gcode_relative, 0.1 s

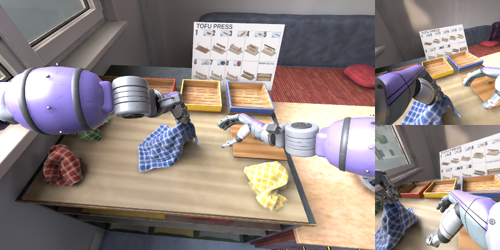R 505 -121 97, 0 74 -67, 100 0 0, 70, tips 15 4 124, 21 89 126, 4 89 126, -13 89 122. L 512 7 161, -3 -42 -91, -100 7 0, 0, tips 13 -44 123, 22 -48 125, 3 -51 127, -12 -47 122. Base. Head 0 50. Camera 172 0 541, 64 0 -77, 0 -100 0

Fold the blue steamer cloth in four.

T1 G91 G1 X-0.1 Y-6.4 Z0.7
T2 G91 G1 X0.0 Y-6.3 Z-1.9
